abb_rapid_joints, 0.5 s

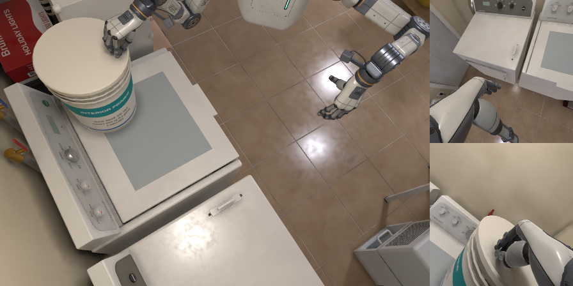R joints 6 20 37 133 8 -90 9, 387 -441 1319, 31 -23 -92, 73 -57 38, 0, tips 15 41 124, 21 51 126, 4 51 125, -12 51 122, -27 53 110. L joints 58 73 -41 115 92 -94 47, 361 241 1336, -44 -26 -86, -89 -2 45, 96, tips 15 12 123, 21 -106 124, 4 -106 125, -13 -107 122, -28 -104 102. Torso joints 894. Camera 940 -81 2167, -37 1 -93, -23 97 10
T_ROB_R: MoveAbsJ [6.2,19.6,37.4,133.0,7.9,-89.8,9.1], vmax, fine, tool0;
T_ROB_R: g_MoveTo 0.0;
T_ROB_R: Set_thumb [15.3,40.6,123.8];
T_ROB_R: Set_index [21.2,51.4,125.8];
T_ROB_R: Set_middle [4.0,50.8,125.4];
T_ROB_R: Set_ring [-12.1,51.2,121.7];
T_ROB_R: Set_little [-27.3,53.2,109.7];
T_ROB_L: MoveAbsJ [58.3,72.8,-41.3,114.8,91.6,-94.4,47.3], vmax, fine, tool0;
T_ROB_L: g_MoveTo 96.0;
T_ROB_L: Set_thumb [15.0,12.0,123.1];
T_ROB_L: Set_index [21.1,-105.7,124.2];
T_ROB_L: Set_middle [4.0,-106.2,125.3];
T_ROB_L: Set_ring [-12.5,-106.9,121.5];
T_ROB_L: Set_little [-28.1,-104.4,102.2];
Set_torso [894.2];

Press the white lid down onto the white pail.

T_ROB_R: MoveAbsJ [4.2,17.8,37.4,132.0,7.1,-86.7,8.9], vmax, fine, tool0;
T_ROB_R: Set_thumb [20.9,79.0,101.4];
T_ROB_R: Set_index [18.8,27.2,113.7];
T_ROB_R: Set_middle [4.9,38.7,118.6];
T_ROB_R: Set_ring [-12.1,51.3,121.7];
T_ROB_R: Set_little [-27.3,53.4,109.7];
T_ROB_L: MoveAbsJ [58.8,72.1,-41.5,114.7,91.2,-95.2,47.7], vmax, fine, tool0;
